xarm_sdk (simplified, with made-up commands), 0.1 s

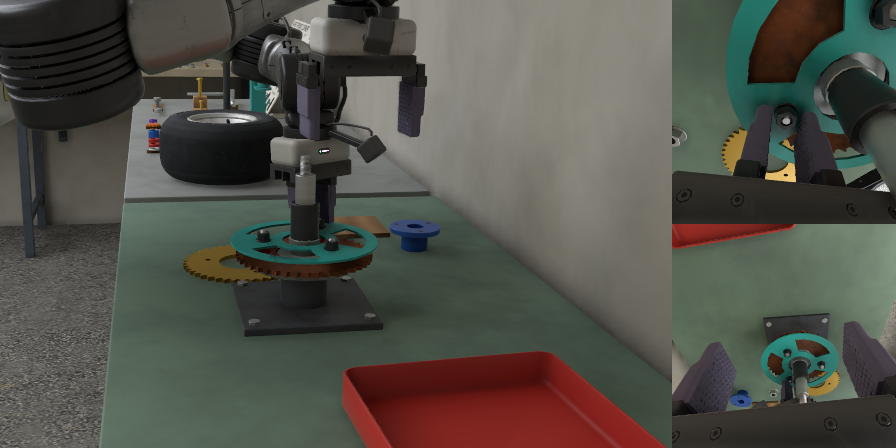R 505 -335 272, 0 0 -100, -97 -23 0, 94. L 470 -82 110, 4 -5 -100, -80 -60 0, 23. Base. Camera 419 -1238 418, 7 96 -27, 100 -6 3
right.set_servo_cartesian([504.9, -334.6, 272.0, -179.9, -0.1, -76.4])
right.set_gripper_position(850)
left.set_servo_cartesian([469.8, -82.2, 110.4, -179.8, -4.0, -53.0])
left.set_gripper_position(208)
base.move(0.0, 0.0, 0.0)

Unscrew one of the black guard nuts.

left.set_servo_cartesian([473.3, -80.8, 110.4, -179.8, -4.0, -70.3])
left.set_gripper_position(265)
base.move(0.0, 0.2, 0.0)
